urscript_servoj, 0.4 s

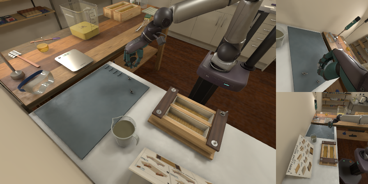R joints 22 24 -21 87 8 34 1, 522 -356 218, 1 -1 -100, 71 -71 1, 7, tips 15 35 124, 24 57 126, 6 56 125, -10 43 55, -22 42 51. Torso joints 661. Base. Camera 946 -46 625, -55 -35 -76, -59 81 5
servoj([0.3796, 0.4157, -0.3734, 1.5104, 0.1419, 0.5886, 0.0214])
rq_move(237)
set_thumb([0.015, 0.035, 0.124])
set_index([0.024, 0.057, 0.126])
set_middle([0.006, 0.056, 0.125])
set_ring([-0.010, 0.043, 0.055])
set_little([-0.022, 0.042, 0.051])
set_torso([0.661])
set_base([0.000, 0.000, 0.0000])

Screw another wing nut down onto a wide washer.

servoj([0.0663, 0.1248, -0.5014, 1.8701, -0.1919, 0.5451, 0.4002])
rq_move(255)
set_thumb([0.015, 0.049, 0.120])
set_index([0.022, 0.050, 0.123])
set_middle([0.006, 0.049, 0.122])
set_ring([-0.010, 0.042, 0.056])
